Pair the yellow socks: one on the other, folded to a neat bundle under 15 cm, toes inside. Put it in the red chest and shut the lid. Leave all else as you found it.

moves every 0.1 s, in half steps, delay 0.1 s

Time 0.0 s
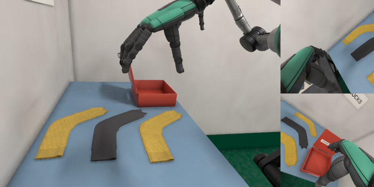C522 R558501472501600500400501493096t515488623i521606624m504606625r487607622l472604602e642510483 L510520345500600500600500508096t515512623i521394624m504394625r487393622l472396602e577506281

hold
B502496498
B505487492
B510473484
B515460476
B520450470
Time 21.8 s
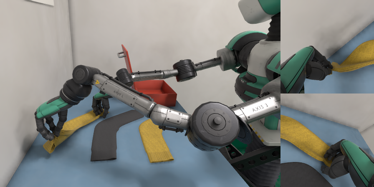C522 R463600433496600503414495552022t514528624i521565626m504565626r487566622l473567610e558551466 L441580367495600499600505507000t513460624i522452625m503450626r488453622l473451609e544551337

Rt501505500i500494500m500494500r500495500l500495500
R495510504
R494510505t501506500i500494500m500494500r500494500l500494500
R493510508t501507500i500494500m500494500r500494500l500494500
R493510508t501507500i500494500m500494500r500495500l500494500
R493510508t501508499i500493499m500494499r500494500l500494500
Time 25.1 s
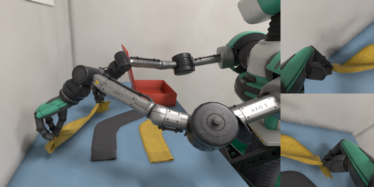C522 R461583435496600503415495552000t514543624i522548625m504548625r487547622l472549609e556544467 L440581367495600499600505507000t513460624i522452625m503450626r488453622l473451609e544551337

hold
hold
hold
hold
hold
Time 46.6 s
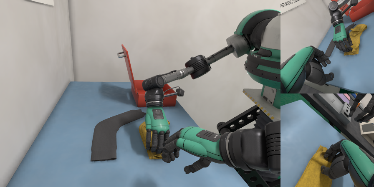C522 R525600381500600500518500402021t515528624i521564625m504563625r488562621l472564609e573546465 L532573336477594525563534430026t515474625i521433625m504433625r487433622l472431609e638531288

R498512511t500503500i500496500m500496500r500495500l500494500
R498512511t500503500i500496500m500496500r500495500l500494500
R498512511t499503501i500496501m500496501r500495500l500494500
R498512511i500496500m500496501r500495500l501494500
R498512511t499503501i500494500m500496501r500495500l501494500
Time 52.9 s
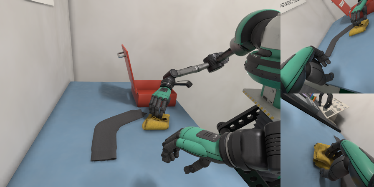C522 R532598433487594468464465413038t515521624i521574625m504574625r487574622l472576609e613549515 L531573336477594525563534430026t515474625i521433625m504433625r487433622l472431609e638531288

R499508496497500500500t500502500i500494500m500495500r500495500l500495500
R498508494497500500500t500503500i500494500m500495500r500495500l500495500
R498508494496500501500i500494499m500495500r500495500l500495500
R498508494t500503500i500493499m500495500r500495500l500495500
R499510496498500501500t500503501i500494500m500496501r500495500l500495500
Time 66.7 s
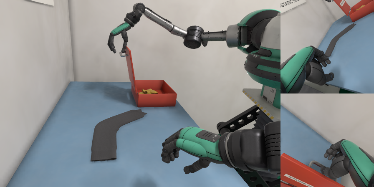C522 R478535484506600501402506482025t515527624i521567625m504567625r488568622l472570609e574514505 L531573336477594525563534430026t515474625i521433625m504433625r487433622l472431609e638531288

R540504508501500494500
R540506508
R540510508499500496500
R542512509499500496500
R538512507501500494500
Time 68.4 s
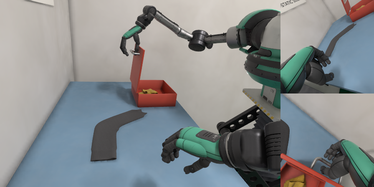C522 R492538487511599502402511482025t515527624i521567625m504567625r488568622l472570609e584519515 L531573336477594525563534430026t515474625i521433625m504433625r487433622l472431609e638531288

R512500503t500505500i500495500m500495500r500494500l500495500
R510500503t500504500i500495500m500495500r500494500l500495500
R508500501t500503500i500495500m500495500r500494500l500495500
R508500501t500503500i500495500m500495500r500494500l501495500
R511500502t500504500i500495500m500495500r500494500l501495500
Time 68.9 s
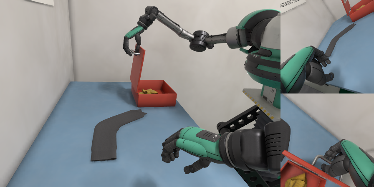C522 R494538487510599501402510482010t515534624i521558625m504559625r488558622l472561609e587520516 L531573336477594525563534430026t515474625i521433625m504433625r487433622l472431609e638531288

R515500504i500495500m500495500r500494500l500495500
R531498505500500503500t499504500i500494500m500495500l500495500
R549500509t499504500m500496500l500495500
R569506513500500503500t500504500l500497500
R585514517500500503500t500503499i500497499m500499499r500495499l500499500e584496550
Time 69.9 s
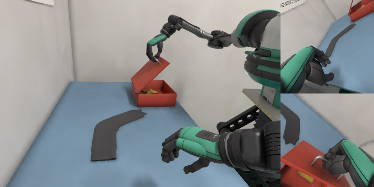C522 R525547493505600501402505482000t515540624i522550625m504549624r487549622l472555610e618517532 L531573336477594525563534430026t515474625i521433625m504433625r487433622l472431609e638531288

R577570513498500504500
R567580510
R557584510497502502500l501498499
R542574506i499494498
R528560504500502503500
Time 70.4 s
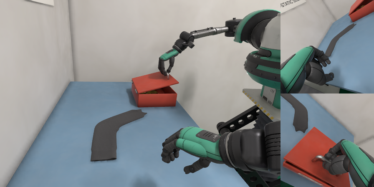C522 R542566496501600500402501481000t515540624i521550625m504549624r487550622l472554609e640499535 L531573336477594525563534430026t515474625i521433625m504433625r487433622l472431609e638531288

R518550501
R514544502498500501500l502499500
R508526501
R504510502
R503502500500502500500i500493498l501498499
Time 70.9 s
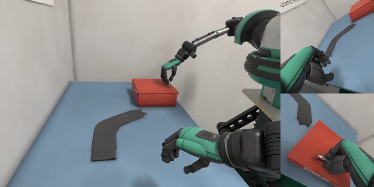C522 R545576496500600500402500481000t515540624i521550625m504549624r487549622l472555610e641497535 L531573336477594525563534430026t515474625i521433625m504433625r487433622l472431609e638531288

Rl500497499
Ri499492497m500499500
Ri499490496l500498499
hold
R501500502t501504499i500496499l501499500
Rt500499500i500501500m500500499r500499500l500499500
Ri499501500m500501500r500501500l500501500
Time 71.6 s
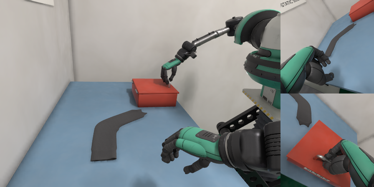C522 R546576496500600499402500481000t515540624i522552626m504549624r487549622l472556609e641497535 L531573336477594525563534430026t515474625i521433625m504433625r487433622l472431609e638531288

Rt500498500i499501500m500503500r500502500l500502500
Rt500498500i500501500r500503500
Rt500498500i500505501m500504500r500504500l500503500
Rt500492500i500512498m500510501r500511500l500508500
Rt500486500i500519497m500516501r500516500l500509500
Rt501489500i500511496r500511500l500508500
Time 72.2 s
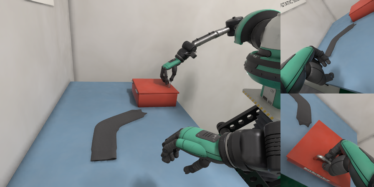C522 R546577496500600499402500482005t514535624i521557627m504555624r487555622l472560609e641497535 L531573336477594525563534430026t515474625i521433625m504433625r487433622l472431609e638531288

Rt501495500i500507499r500508500l500507500
Ri500500501
hold
Ri500499501
hold
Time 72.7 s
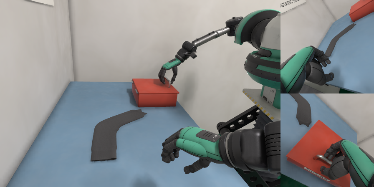C522 R546577497500600500402500482027t515526624i521569625m504568625r487568622l472571609e641497535 L531573336477594525563534430026t515474625i521433625m504433625r487433622l472431609e638531288

hold
R500498500
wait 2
R500486500
R500462500
R500442500
R500434500
R502430499e518480494
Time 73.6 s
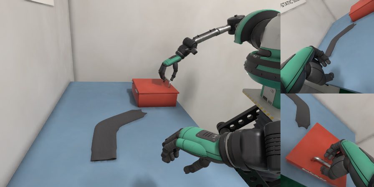C522 R546570497500600500402500482027t515526624i521568625m504568625r487568622l472571609e643494534 L531573336477594525563534430026t515474625i521433625m504433625r487433622l472431609e638531288

R502420499
R500432500
R500464500
hold
hold
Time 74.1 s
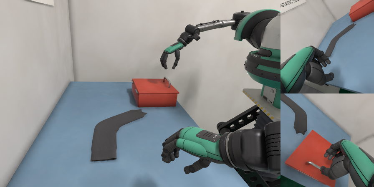C522 R546554496500600500402500482027t515526624i521568625m504568625r487568622l472571609e646489533 L531573336477594525563534430026t515474625i521433625m504433625r487433622l472431609e638531288

hold
hold
hold
hold
hold
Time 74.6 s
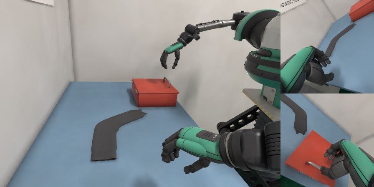C522 R546554496500600499402500482027t515526624i521568625m504568625r487568622l472571609e646489533 L531573336477594525563534430026t515474625i521433625m504433625r487433622l472431609e638531288

hold
R500498500
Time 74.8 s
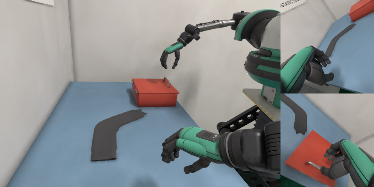C522 R546554496500600499402500482027t515526624i521568625m504568625r487568622l472571609e646489533 L531573336477594525563534430026t515474625i521433625m504433625r487433622l472431609e638531288

done
